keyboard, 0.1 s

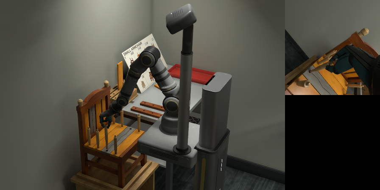R -203 1374 2187, 0 100 0, -94 0 35, 5, tips 13 26 104, 13 50 105, 6 37 53. Base. Camera 1782, 0 47 88, 100 0 0

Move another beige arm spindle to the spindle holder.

> d2 r6 w10 e1 x5
